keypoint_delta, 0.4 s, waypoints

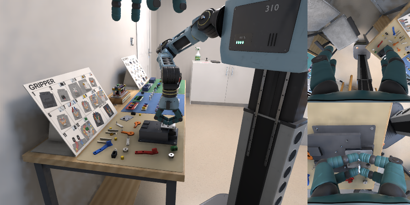R 64 348 693, -1 100 -1, 99 1 -17, 0, tips 19 -7 108, 19 7 108, -19 8 108, -19 -7 108. L -17 -46 294, 0 100 0, -50 0 87, 112, tips 19 66 131, 19 -66 131, -19 -66 131, -19 66 131. Base. Camera 401, 0 33 94, 100 0 0

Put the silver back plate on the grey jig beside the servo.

R501507501498500499498500499t500505497i500493495m500491493r500509493 L500500500500500500500500500 B500500500
